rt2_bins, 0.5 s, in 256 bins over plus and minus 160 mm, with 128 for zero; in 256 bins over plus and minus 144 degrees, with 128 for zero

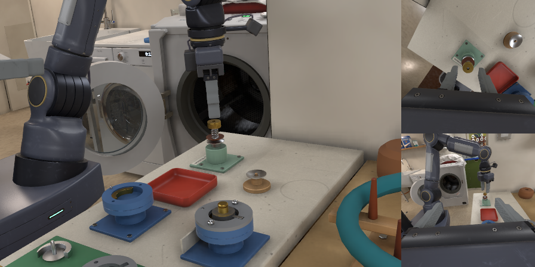R 399 -115 274, -18 97 -15, 98 17 -3, 110. L 441 271 114, 1 1 -100, 61 -79 0, 42. Camera 975 -435 368, -60 74 -32, 79 60 -8

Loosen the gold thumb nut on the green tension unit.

0 128 128 128 128 128 128 0 127 128 109 128 128 116 157
